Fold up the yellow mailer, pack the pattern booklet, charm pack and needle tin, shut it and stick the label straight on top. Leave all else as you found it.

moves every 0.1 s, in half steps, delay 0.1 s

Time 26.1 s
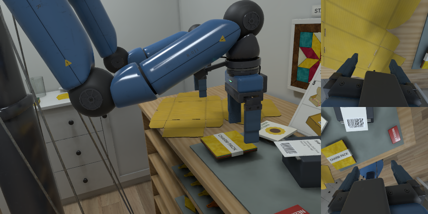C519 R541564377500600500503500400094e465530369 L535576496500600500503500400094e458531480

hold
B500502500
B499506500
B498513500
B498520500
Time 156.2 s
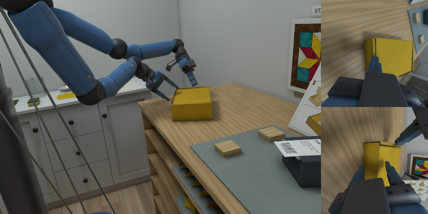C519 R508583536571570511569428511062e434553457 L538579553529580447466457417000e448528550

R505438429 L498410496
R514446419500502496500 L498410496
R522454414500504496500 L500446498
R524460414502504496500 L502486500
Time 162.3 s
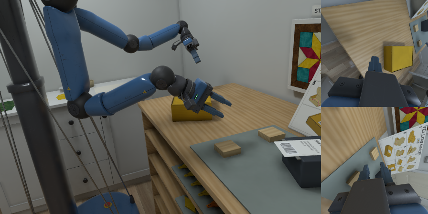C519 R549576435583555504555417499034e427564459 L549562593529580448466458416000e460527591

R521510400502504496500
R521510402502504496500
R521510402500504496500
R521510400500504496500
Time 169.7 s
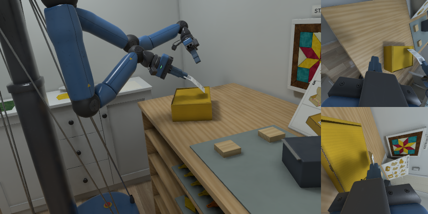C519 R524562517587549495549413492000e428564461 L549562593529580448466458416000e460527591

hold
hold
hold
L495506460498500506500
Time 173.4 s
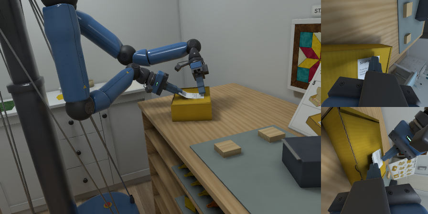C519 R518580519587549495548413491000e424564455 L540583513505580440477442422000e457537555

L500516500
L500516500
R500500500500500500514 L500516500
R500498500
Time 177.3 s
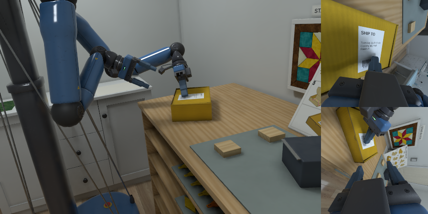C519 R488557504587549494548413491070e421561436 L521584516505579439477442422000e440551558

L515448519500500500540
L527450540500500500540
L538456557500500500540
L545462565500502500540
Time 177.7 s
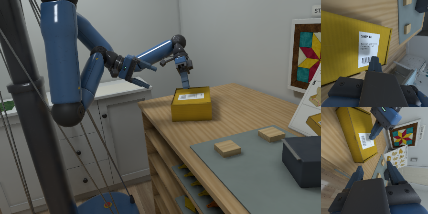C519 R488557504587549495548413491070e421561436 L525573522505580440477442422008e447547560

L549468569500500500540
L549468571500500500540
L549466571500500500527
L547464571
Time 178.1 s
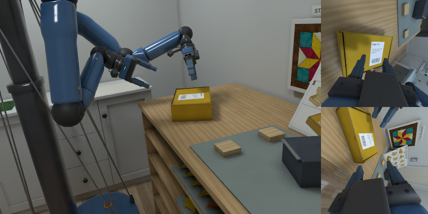C519 R488557504587549495549413491070e421561436 L536566537504579439477442422065e458537567

L547466571
L545468565
L527480540
hold
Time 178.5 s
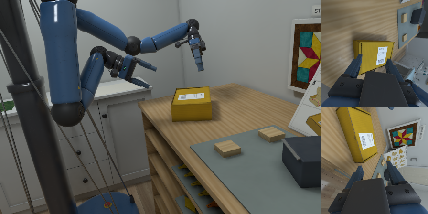C519 R488557504587549494548413491070e421561436 L546558552504579439477442422071e466526574

hold
hold
hold
hold
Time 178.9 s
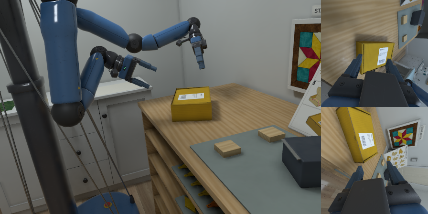C519 R488557504587549494549413491070e421561436 L546558552504580440477442422071e466526574

hold
hold
hold
hold
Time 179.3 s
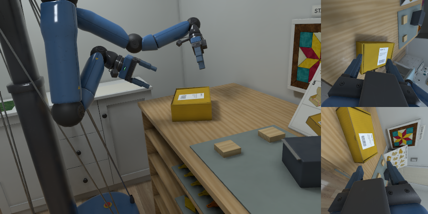C519 R488557504587549494549413491070e421561436 L546559552504580440477442422071e466526574

L500498500
hold
hold
L500500500
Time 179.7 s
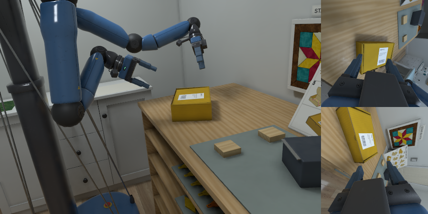C519 R488557504587549495549413491070e421561436 L546558552504580440477442422071e466526574

hold
hold
hold
hold
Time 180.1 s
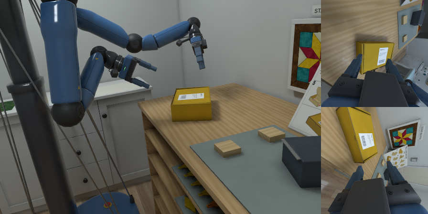C519 R488557504587549494549413491070e421561436 L546559552504580440477442422071e466526574

done
